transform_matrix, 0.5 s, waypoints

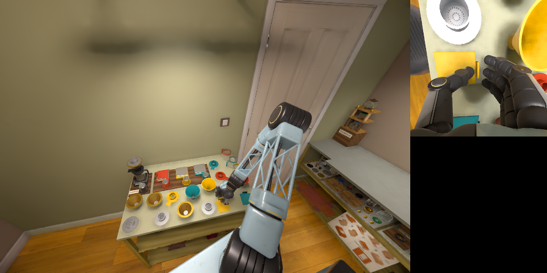R 474 -213 36, 25 15 -96, 94 -27 20, 18, tips 0 -22 176, 30 20 178, 0 20 178, -30 19 178. Base. Camera 18 162 1000, 73 -38 -58, -46 -89 0
matrix: 0.226 0.943 0.246 0.474 0.952 -0.267 0.151 -0.213 0.208 0.200 -0.957 0.036; gripper: 0.018; thumb: 0.000 -0.022 0.176; index: 0.030 0.020 0.178; middle: 0.000 0.020 0.178; ring: -0.030 0.019 0.178
base: 0.000 0.000 0.000

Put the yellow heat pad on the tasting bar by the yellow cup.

matrix: 0.226 0.943 0.246 0.474 0.952 -0.268 0.150 -0.213 0.207 0.200 -0.958 0.028; middle: 0.000 0.020 0.179; ring: -0.030 0.020 0.178
